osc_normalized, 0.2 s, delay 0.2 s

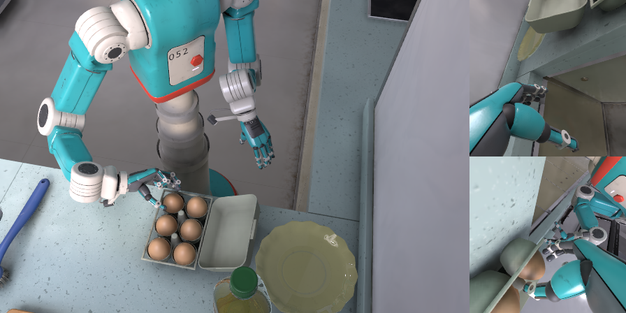R 307 -180 852, 81 42 -41, -46 89 -2, 40, tips 11 5 82, 16 56 83, 3 53 82, -7 27 39, -14 27 35. L 298 30 825, 0 0 -100, -100 0 0, 63, tips 10 8 81, 14 -69 82, 3 -70 83, -8 -70 80, -19 -69 68. Camera 730 -324 1626, -46 33 -83, 56 83 2

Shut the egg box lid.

[-0.026, -0.015, 0.115, 0.000, 0.000, 0.000, -0.29, 0.000, 0.000, 0.000, 0.000, 0.000, 0.000, 0.000, 0.000, 0.000, 0.000, 0.000, 0.000, 0.000, 0.000, 0.000, 0.000, 0.000, 0.000, 0.000, 0.000, 0.000, -1.00, 0.000, 0.000, 0.000, 0.000, 0.000, 0.000, 0.000, 0.000, 0.000, 0.000, 0.000, 0.000, 0.000, 0.000, 0.000]
